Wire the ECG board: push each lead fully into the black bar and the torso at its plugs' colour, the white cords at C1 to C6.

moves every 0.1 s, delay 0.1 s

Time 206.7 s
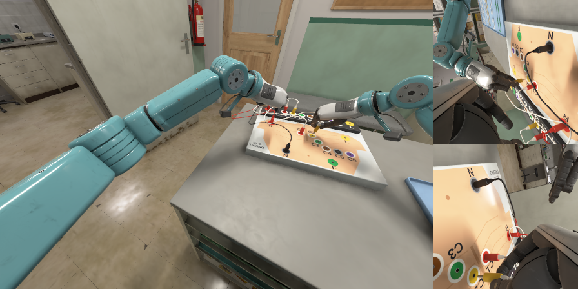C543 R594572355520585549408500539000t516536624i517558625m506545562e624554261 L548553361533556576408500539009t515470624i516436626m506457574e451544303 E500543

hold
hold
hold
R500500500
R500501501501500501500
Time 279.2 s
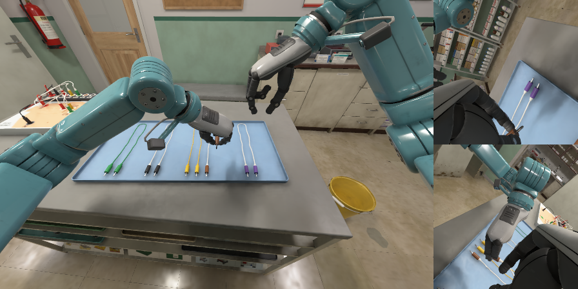C543 R527538328501600500400501502010t515529625i515564626m507544574e592536294 L502563329502588547400500504000t515464624i516442625m507455562e414551299 E500543

R466495517502500501500 L500478512527499499500
R465495517502500501500 L500481511525499500500
R466495516 L500484509521500500500
R469496514502500500500 L500487507517500500500
R476497512 L500491506513500500500
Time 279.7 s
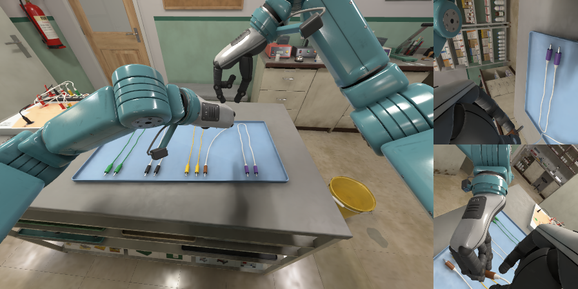C543 R509536338501600502400500502010t515529625i515564626m507544574e575530299 L502552336502560580400500503000t515464624i516442625m507455562e412549298 E500543

R483498508 L500493504509500500500t502491497
R490499505 L500496502505500500500
hold
L500500501501500500500
hold
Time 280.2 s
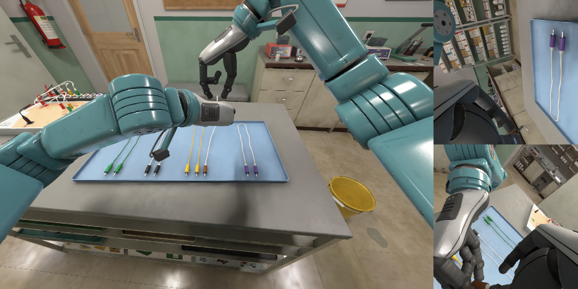C543 R502535341501600503400500502010t515529625i515564626m507544574e567526300 L502549337502550587400500503000t516464624i516442625m507455562e411549298 E500543

hold
hold
hold
hold
R500500500501500500500
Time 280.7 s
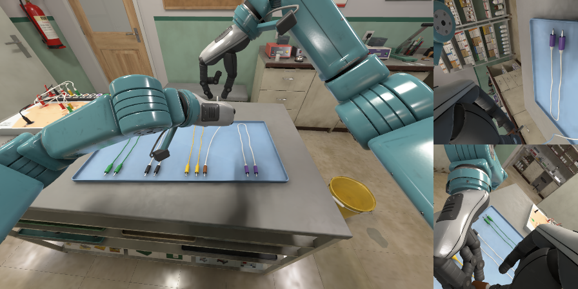C543 R503535341500600503400500502010t515529625i515564626m507544574e567527300 L502549337502550587400500503000t516464624i516442625m507455562e411550298 E500543

hold
hold
hold
hold
hold
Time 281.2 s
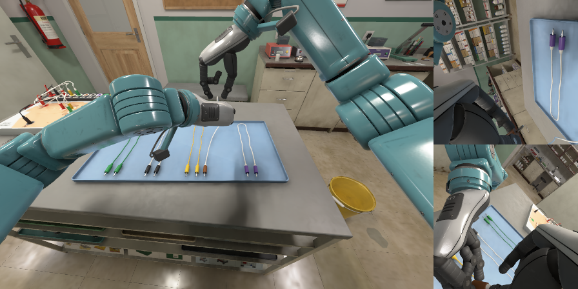C543 R503535341500600504400500502010t515529625i515564626m507544574e567527300 L502549337502550587400500503000t516464624i516442625m507455562e411550298 E500543

hold
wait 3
R500501500
R500505500499501501500
R501511501498501502500
R501515502498501502500
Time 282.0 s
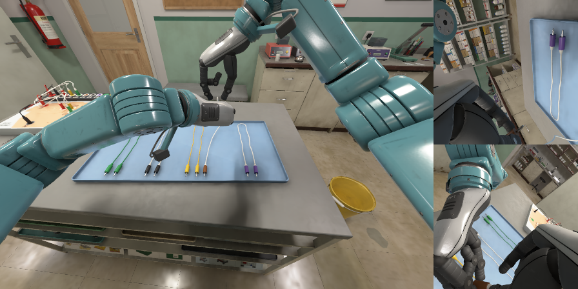C543 R503536341500600503400500503010t515529625i515564626m507544574e567527300 L502549337502550587400500503000t516464624i516442625m507455562e411550298 E500543

R501517501498501502500
R500515501
R500512501e506505499
R500508500e504502499
R500504499
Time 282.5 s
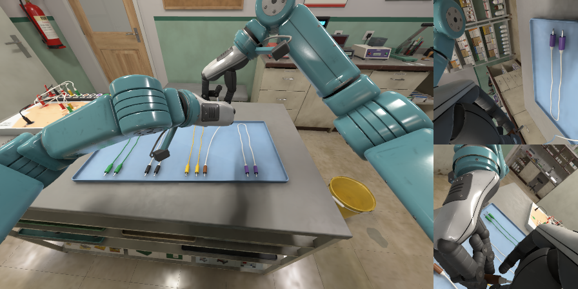C543 R503544342497600501400497504010t515529625i515564626m507544574e570533300 L502549338502550587400500503000t516464624i516442625m507455562e411550298 E500543

R500502500
hold
Rt500504500i500497500 Lt502491498i501511496
Rt500506500i500495500
Ri500494500
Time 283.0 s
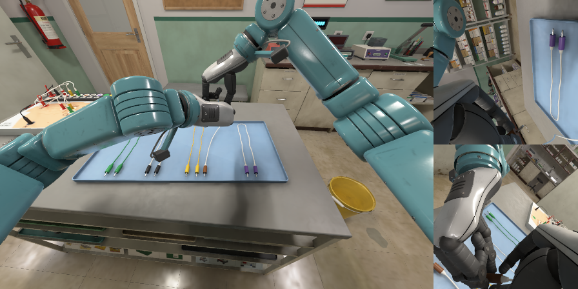C543 R503545342497600501400497504007t515531625i515563626m507544574e571534300 L502549338502550587400500503001t516464624i516442625m507455562e411550298 E500543

Rt500505500i500494500
Rt500505500i500499500
Rt500502499i500498499
Rt501506498i502491497
Rt502511496i503485495m500500497
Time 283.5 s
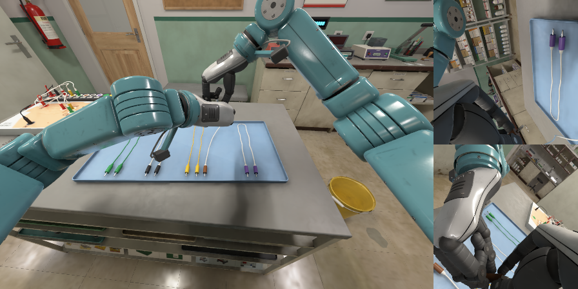C543 R503545342497600501400497504001t515536625i515560626m507544574e571534300 L502549338502550587400500503001t516464625i516443625m507455562e411550298 E500543

Rt502515494i503482493
Rm500500497
Rm500500497
Ri503484494m500500497
Rm500500497
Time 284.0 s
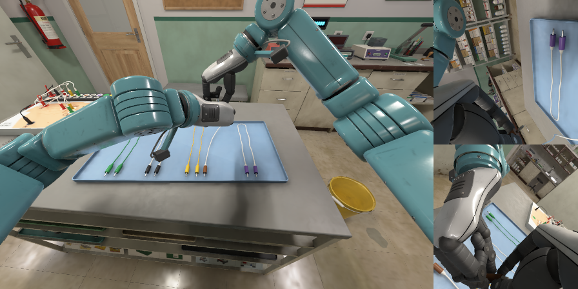C543 R503545342497600501400497504000t515536624i516558625m507544570e571534300 L502549338502550587400500503001t516464625i516443625m507455562e411550298 E500543

hold
Rm500500497
Lt500493498i501507498
Lt500498499i500503499
Rm500500497 Lt500501500i500499500
Lt500501500i500499500
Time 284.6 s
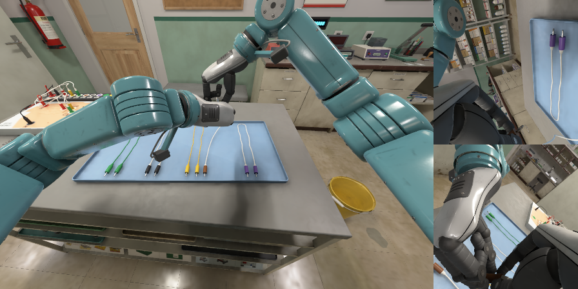C543 R503545342497600501400497504000t515537624i516558625m507544565e571534300 L502549338502550587400500503001t516465625i516442625m507455562e411550298 E500543

Lt500502500i500499500
Lt501503500i500498500
Lt500504500i499496499
hold
Lt500503500i500498500m500500501
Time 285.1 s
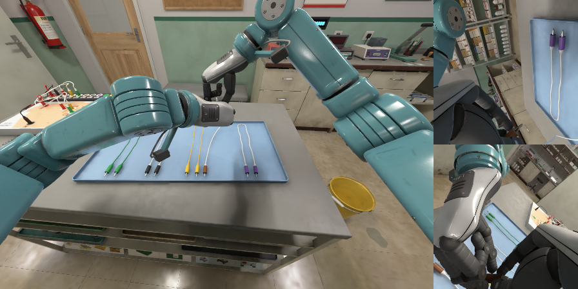C543 R503545342497600501400497504000t515536624i516558625m507544563e571534300 L502549338502550587400500503006t516468625i516438625m507455562e411550297 E500543

Lm500500502
L500499499t499501500m500501507
L500497494t499500500m500501505
L500494487m499501507
L498494478m499500505
R501500500 L494499472m500500505
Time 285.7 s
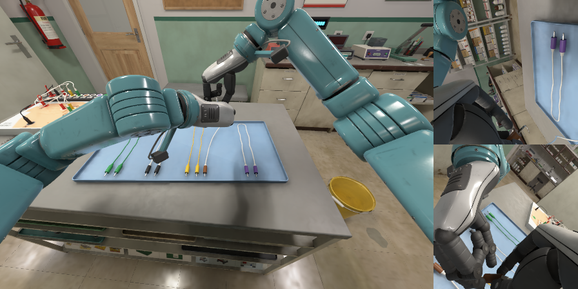C543 R503545342497600501400497504000t515536624i516558625m507544563e571534300 L502549336502550587400500503009t515471625i516436625m507456568e411549298 E500543

R505500499 L487519475498500500500m500500502
R511500499 L481538482494500500500m500500502
R520501500 L484539491485500500500
R528500499 L490530497477500500500
R536500499 L496520501472500500500
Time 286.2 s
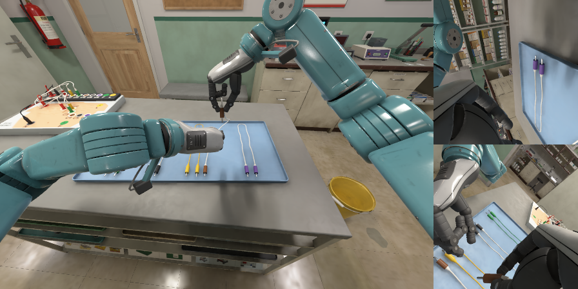C543 R508545341497600501400497504000t515536624i516558625m507544563e574535300 L495560324502558581400500503009t515470625i516436625m506457574e404555293 E500543

R538500499 L499514502471500500500t500499500
R536500499 L500511503471500500500
R533501498 L500511504472500500500
R524500499 L500512505472500500500
R515500500 L501512504473500500500t500499500
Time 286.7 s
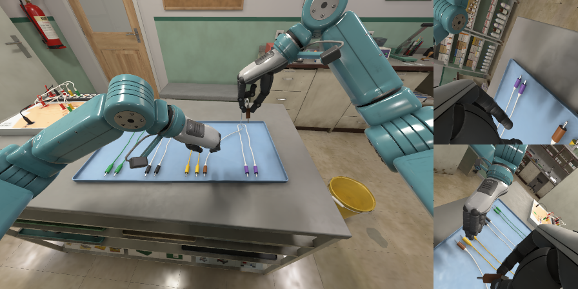C543 R526545340497600501400497504000t515536624i516558625m507544563e587538296 L494569324501591542400500503008t515470625i516436625m506456574e406553294 E500543

R507500500 L500510503477500500500i500501500
L500509503481500500500
L500507502486500500500
L500505501491500500500
L500502501496500500500
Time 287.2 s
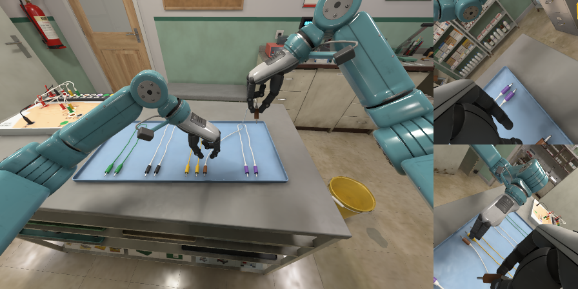C543 R530545340497600501400497504000t515536624i516558625m507544563e589539295 L494575324500600503400500503007t515469625i516437625m506456574e412555297 E500543

hold
L500500500
hold
hold
L499507499
L498514498
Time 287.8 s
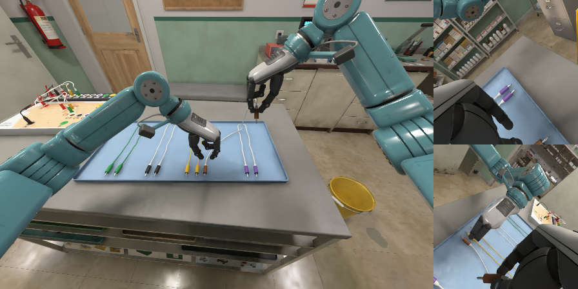C543 R530545340497600501400497504000t515536624i516558625m507544563e589539295 L494575324500600500400500503007t515469625i516437625m506456574e413555297 E500543

L497519498
L497521498
Rt503515495m500501500 L498520497500499500500
L499516496e495505496
L500512496
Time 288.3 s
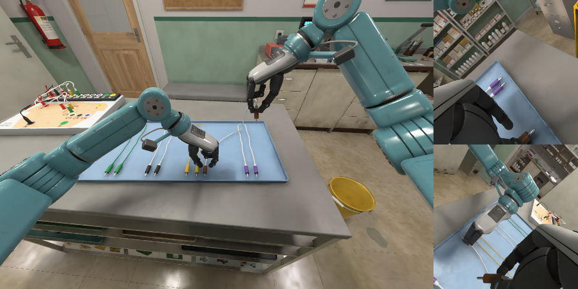C543 R530545340497600501400497504000t515536624i516558625m507544563e589538295 L493585323500600500400500502007t515469625i516437625m506456574e410560294 E500543

L500509496
L500506497
L500504498
hold
hold
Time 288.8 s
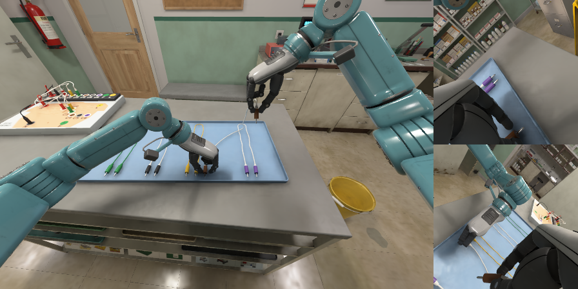C543 R530545340497600501400497504000t516536624i516558625m507545563e589538295 L493589321500600500400500502007t515469625i516437625m506456574e409562293 E500543

Lt500497500i500502500
Lt500495500i500504500
Li500505500
Lt500494500i500505500
Lt500494499i500505500
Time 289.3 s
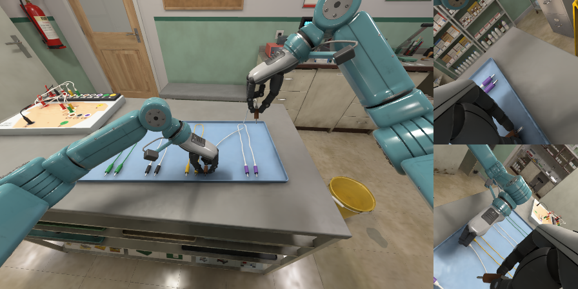C543 R530545340497600501400497504000t516536624i516558625m507545563e589538295 L493589321500600500400500502003t515466625i516440625m506456574e409562293 E500543

Lt500496498i500502499
Lt501492497i501506497m500500498
Lt502489496i502510496m500500497
hold
Lt501490497m500500497
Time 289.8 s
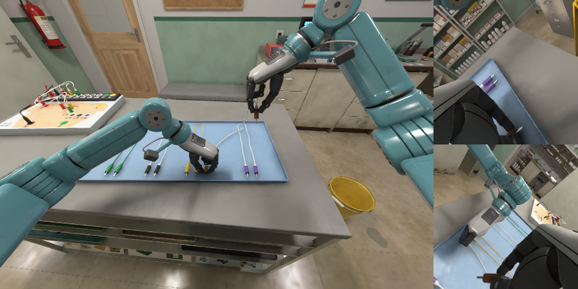C543 R530545340497600501400497504000t516536624i516558625m507545563e589538295 L493589321500600500400500502000t515464624i516442625m506456573e409562293 E500543

Lm500500497
Lm500500497
hold
Lm500500497
L500499500
L500496500
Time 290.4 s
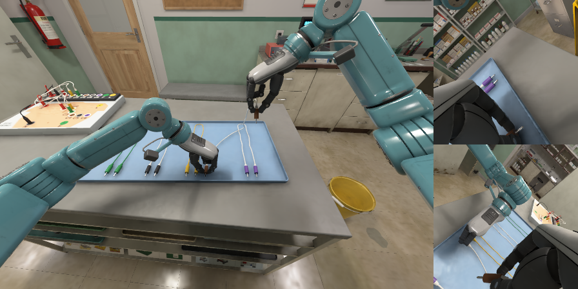C543 R530545340497600501400497504000t516536624i516558625m507545563e589538295 L493589321500600500400500502000t515464624i516442625m506456567e409562293 E500543

R504500503501501499500 L500489500m500500497
R511499508502504499500 L500481500500501501500
R520498514505508498500 L502474504502501500500
R529498521507511497500 L507469510505502499500m500499498
R533497524508512497500 L512467518510504498500
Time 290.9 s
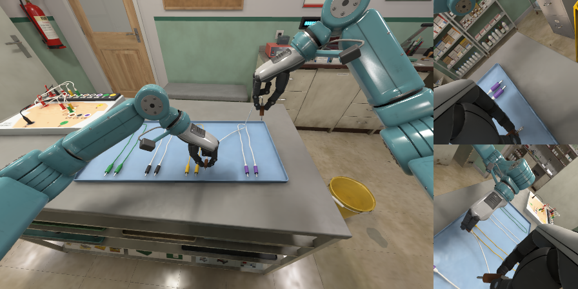C543 R536545344500600506401499512000t516536624i516558625m507545563e591538294 L494580322500600502400500503000t515464624i516442625m506456564e410558295 E500543

R535497525509513497500e517493492 L518466528516506497500
R535497526509513496500 L522467534520508496500
R535498526509513496500 L524468537522508496500
R534498525509513497500 L523469538523508496500
R535498525509513497500 L523469539524508496500
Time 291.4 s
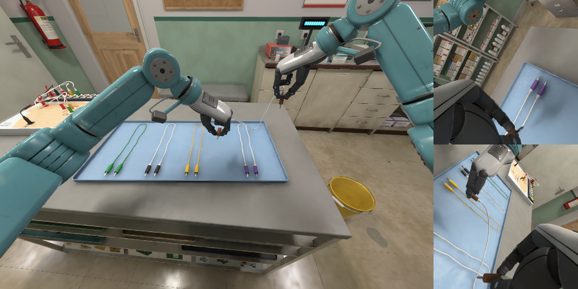C543 R555544358510598520406502535000t516536624i516558625m507545563e598535290 L505562340509594533401504517000t515464624i516442625m506455563e420549301 E500543

R534497525509513496500 L524469539524508495500
R534498526509513496500 L524470539523508495500
R534498526509513496500 L522472537522507495500
R534498526509513496500 L520475534520506496500
R533498525509512496500 L517479529517506497500
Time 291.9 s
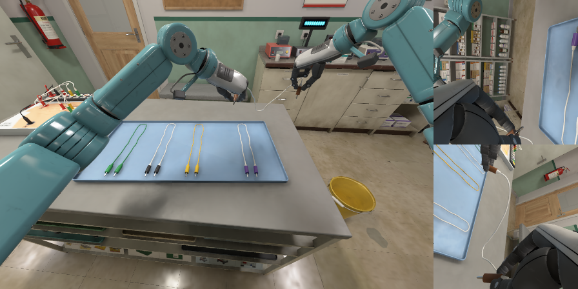C543 R573542370521593530416501555000t516536624i517558625m507545563e602534288 L517547359523575562405503531000t515464624i516442625m506455563e432542304 E500543

R530498523508511497500 L514483524514505497500
R524498518507509498500 L510487518511503497500
R516499512505507498500 L507490512508502498500
R509499507 L504494507505502499500
R504499503501502499500 L502498503
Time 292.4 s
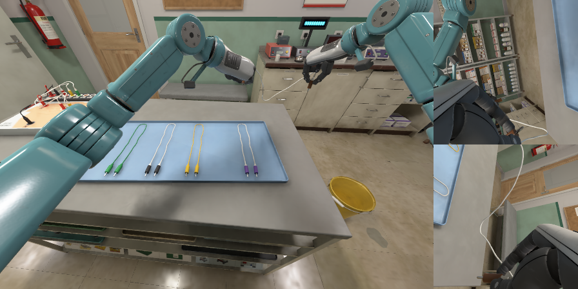C543 R588541381532587536428497569000t516536624i517558625m507545563e602533288 L525537371532557576408500539000t515464624i516442625m506455563e440539304 E500543

R501500501
L500500500
hold
hold
hold
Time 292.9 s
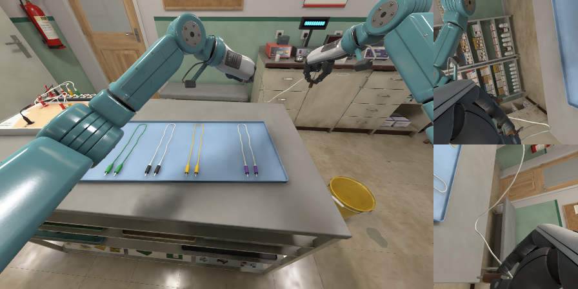C543 R589541382533587537429497570000t516536624i517558625m507545563e602533288 L525537371533556576408500540000t515464624i516442625m506455563e441539304 E500543

hold
Lt502490497
hold
hold
B501503501
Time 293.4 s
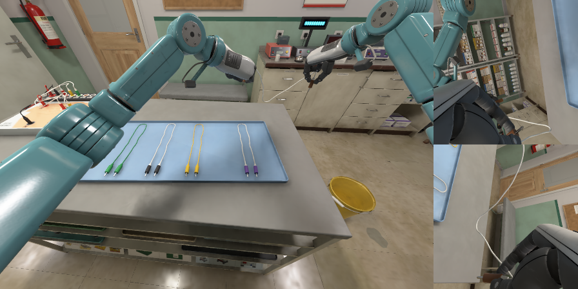C543 R589541382533587537429497570000t516536624i517558625m507545563e602533288 L525537371533556576408500540000t515464624i516442625m506455563e441539304 E500543

B503508503
B505514504
B507520506
B509526508
B511531510
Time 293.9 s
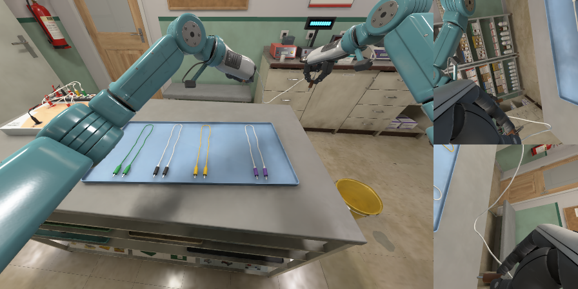C543 R589541382533587537429497570000t516536624i517558625m507545563e604533287 L525537371532556576408500540000t515464624i516442625m506455563e443539304 E500543

B513536511
B514540513
B515545514
B517549515
B519553516
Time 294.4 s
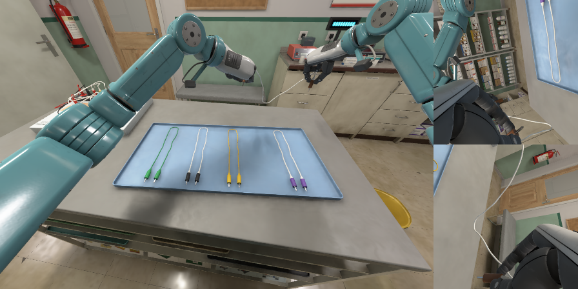C543 R589541382533587537429497570000t516536624i517558625m507545563e605533286 L525537371532556576408500540000t515464624i516442625m506455563e444539303 E500543

B519556518
B520559519
B521561519
B522564520
B522566521
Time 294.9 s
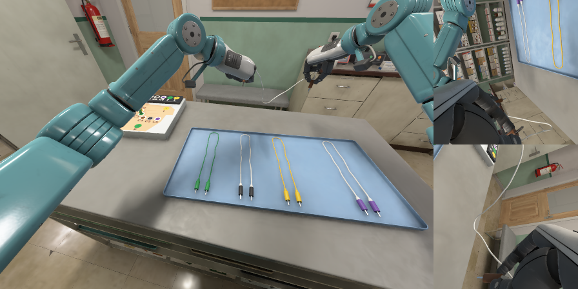C543 R589541382533587537429497570000t516536624i516558625m507545563e606533286 L525537371532556576408500540000t515464624i516442625m506455563e445539303 E500543

B523567521
B523567521
R500500500 B523567521
B523567521
B523566521
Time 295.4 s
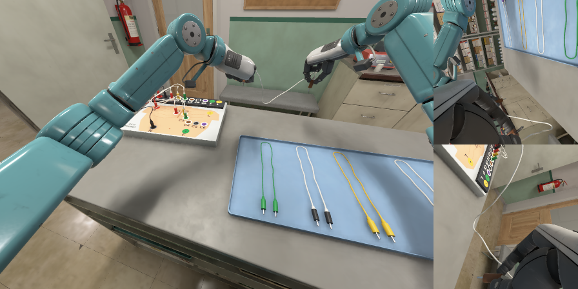C543 R589541382533587537429498570000t516536624i517558625m507545563e606533285 L525537371533556576408500540000t515464624i516442625m506455563e446539303 E500543

B522565520
B521563520
B521561519
B520559518
B519556517
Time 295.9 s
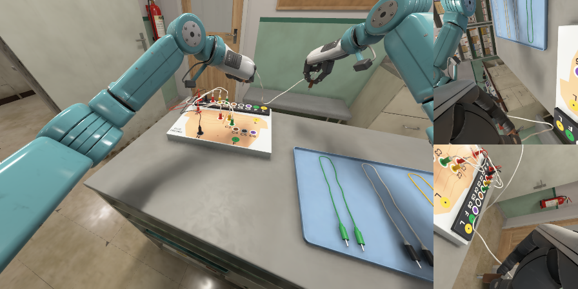C543 R589541382533587537429498570000t516536624i517558625m507545563e606533286 L525537371533556576408500540000t515464624i516442625m506455563e445539303 E500543

B518552517
Rt501514495 B517548516
B515544514
B514539512
B512534511
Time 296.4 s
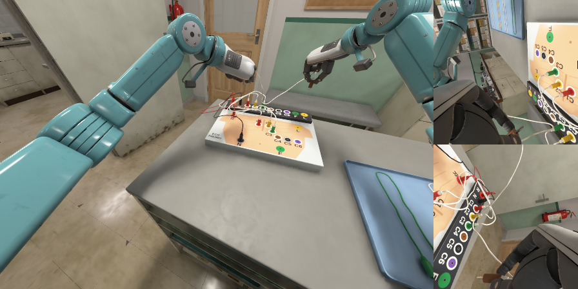C543 R589541381533587536429498570000t516536624i517558625m507545563e602533288 L525537371533556576408500540000t515464624i516442625m506455563e441539304 E500543

B510530509
B509525507
B507519506
B505513505
B503507503
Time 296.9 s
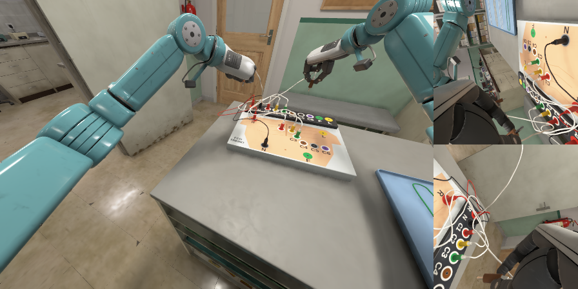C543 R589541381533587537429498570000t516536624i517558625m507545563e603533287 L525537371533556576408500540000t515464624i516442625m506455563e442539304 E500543

hold
hold
hold
hold
hold
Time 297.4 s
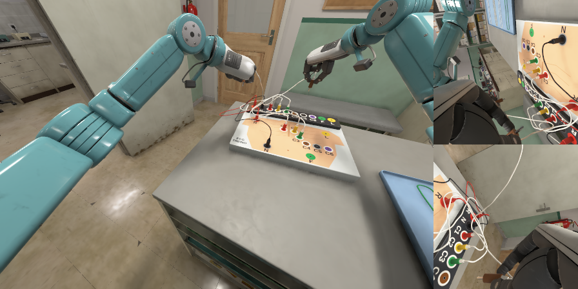C543 R589541382533587537429497570000t516536624i517558625m507545563e602533288 L525537371532556576408500540000t515464624i516442625m506455563e441539304 E500543

hold
hold
R501507503 L506507500
R503515507501500500500 L512515501
R505525512 L518523501
R507531514501500501500 L520525501501499499500
